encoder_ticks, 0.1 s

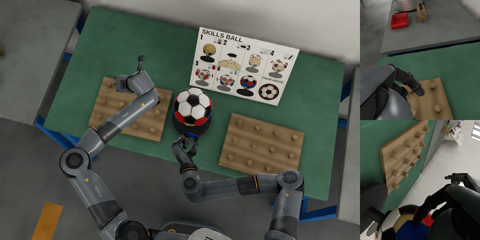R joints 64 30 -92 119 -15 -85 18, 498 82 966, 89 -35 -31, 34 94 -7, 20, tips 15 21 123, 26 70 125, 6 44 65, -14 43 57. L joints 76 68 -77 91 63 -87 149, 694 352 1002, 42 -15 -89, 12 -97 22, 41, tips 16 -7 124, 27 -85 125, 6 -44 75, -13 -41 67. Torso joints 631. Base. Camera 103 66 2334, 32 5 -95, 14 -99 0
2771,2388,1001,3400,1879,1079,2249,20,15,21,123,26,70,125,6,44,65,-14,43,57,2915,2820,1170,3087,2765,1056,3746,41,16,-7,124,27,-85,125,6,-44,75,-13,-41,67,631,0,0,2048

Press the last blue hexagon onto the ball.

2809,2396,975,3385,1899,1146,2178,5,17,30,122,25,62,122,6,45,63,-13,43,57,2925,2783,1135,3060,2700,1025,3747,41,17,-8,124,27,-85,125,6,-44,75,-13,-41,66,631,0,0,2048
